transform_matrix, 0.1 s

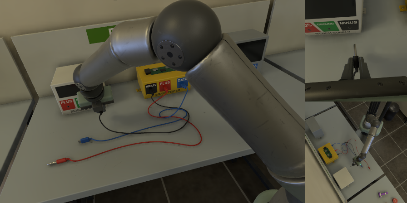R 701 18 926, 42 -29 -86, -56 -83 0, 12. Base. Camera 117 344 1377, 57 -60 -57, -76 -65 -8
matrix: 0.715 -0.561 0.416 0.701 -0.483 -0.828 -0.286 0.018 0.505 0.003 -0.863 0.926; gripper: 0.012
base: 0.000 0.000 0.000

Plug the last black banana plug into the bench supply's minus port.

matrix: 0.700 -0.587 0.408 0.731 -0.505 -0.810 -0.298 0.020 0.505 0.002 -0.863 0.915; gripper: 0.000
